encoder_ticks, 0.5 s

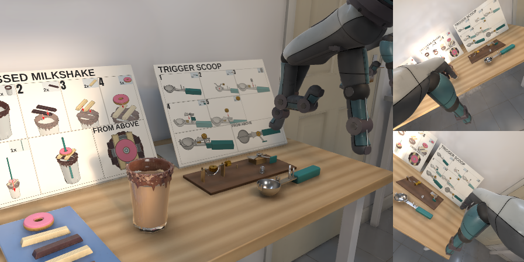R joints 151 33 -82 123 -99 97 -91, 609 14 243, 0 0 -100, 100 -1 0, 79, tips 22 -11 153, 21 122 155, 8 54 93. L joints -10 79 91 126 95 -95 22, 474 509 254, 0 0 -100, -100 6 0, 79, tips 22 11 153, 21 -122 155, 8 -54 93. Torso joints 269. Camera 223 967 396, 70 -66 -29, -68 -73 2
3762,2426,1113,3446,924,3148,1011,79,22,-11,153,21,122,155,8,54,93,1931,2946,3078,3477,3125,963,2301,79,22,11,153,21,-122,155,8,-54,93,269

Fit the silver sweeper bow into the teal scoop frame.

3723,2294,1053,3334,841,3127,1066,50,22,10,154,21,102,155,8,54,93,1887,3005,2956,3388,3168,1136,2087,50,22,-10,154,21,-102,155,8,-54,93,269
